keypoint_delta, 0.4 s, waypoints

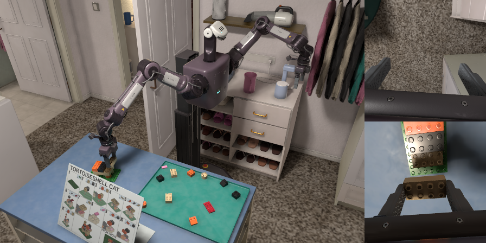R -401 1078 1210, 0 100 0, 24 0 97, 62. L 691 898 1687, 0 100 0, 57 0 82, 110. Base. Camera 2036, -2 57 82, 100 3 0

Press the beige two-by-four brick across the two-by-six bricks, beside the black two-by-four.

R474516516501500510493500492 L500500500500500500500500500 B500500500
